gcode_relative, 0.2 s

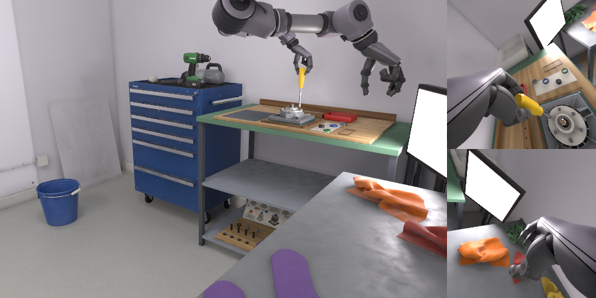R 380 -400 1120, 0 0 -100, 98 -18 0, 53, tips 15 13 124, 24 81 125, 5 81 126, -11 40 66, -27 38 59. L 470 426 1108, 2 3 -100, -86 52 0, 19, tips 15 -28 124, 22 -63 126, 5 -59 125, -12 -43 56, -28 -40 51. Base. Camera -215 -1330 1243, 15 95 -29, 99 -15 1

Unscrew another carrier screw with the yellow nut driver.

T1 G91 G1 X0.0 Y0.0 Z0.0 A0.0 B0.0 C0.0 S52.9
T2 G91 G1 X0.9 Y0.5 Z1.1 A0.1 B0.0 C24.9 S3.7
